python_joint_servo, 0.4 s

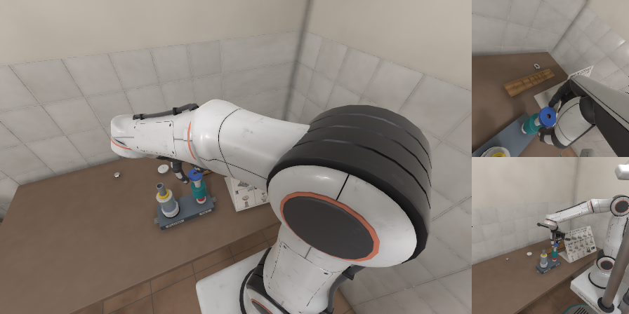R joints -30 -5 120 -64 89 85, 473 86 213, -1 0 -100, 39 -92 0, 36, tips 21 27 176, 22 107 178, 9 61 104, -14 57 92, -30 56 83. Torso joints 519. Base. Camera 15 125 737, 64 -28 -71, -40 -92 0
arm.servo_j([-0.526, -0.084, 2.097, -1.118, 1.546, 1.477])
arm.gripper.move(0.036)
arm.move_thumb(0.021, 0.027, 0.176)
arm.move_index(0.022, 0.107, 0.178)
arm.move_middle(0.009, 0.061, 0.104)
arm.move_ring(-0.014, 0.057, 0.092)
arm.move_little(-0.030, 0.056, 0.083)
torso.move(0.519)
base.move(0.000, 0.000, 0.000)

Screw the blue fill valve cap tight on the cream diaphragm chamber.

arm.servo_j([-0.420, -0.340, 2.327, -0.941, 0.975, 1.006])
arm.gripper.move(0.026)
arm.move_thumb(0.021, 0.034, 0.177)
arm.move_index(0.021, 0.099, 0.178)
arm.move_middle(0.009, 0.062, 0.105)
arm.move_ring(-0.014, 0.057, 0.094)
arm.move_little(-0.030, 0.055, 0.085)
